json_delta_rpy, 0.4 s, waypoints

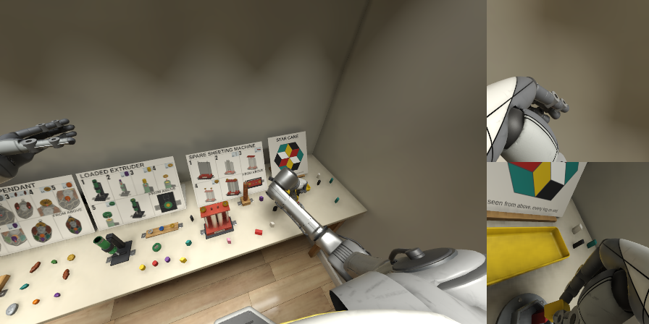R 535 -448 97, -22 -14 -97, 49 -87 1, 1, tips 16 38 134, 18 62 135, 7 49 68, -11 47 60. L 598 289 586, 44 -90 -1, -89 -44 12, 104, tips 9 10 133, 25 -112 135, 7 -113 135, -11 -113 131. Base. Camera 134 -24 799, 71 -23 -67, -30 -95 0

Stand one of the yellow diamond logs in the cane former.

{"right": {"position": {"x": 0.7, "y": -0.1, "z": -16.6}, "rotation": {"roll": -2.4, "pitch": -1.2, "yaw": -1.7}, "grip": 0.00, "thumb": {"thumb_x": 0.8, "thumb_y": 9.6, "thumb_z": -3.0}, "index": {"index_x": 0.9, "index_y": -8.9, "index_z": -3.6}, "middle": {"middle_x": 0.0, "middle_y": 0.0, "middle_z": -0.1}, "ring": {"ring_x": 0.0, "ring_y": -0.7, "ring_z": 0.3}}, "left": {"position": {"x": 0.3, "y": 0.2, "z": -0.2}}}
